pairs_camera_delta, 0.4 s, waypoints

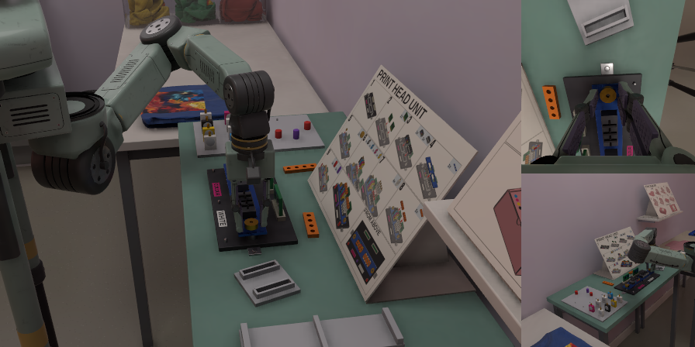R -18 82 1103, 1 88 47, -100 6 -8, 32. Base. Camera 644, -1 -88 -47

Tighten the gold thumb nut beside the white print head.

position x=+0 y=+0 z=+0 rotation rx=-0.6 ry=-44.1 rz=-23.4 | base forward=+0 left=+0 turn_left=+0.0
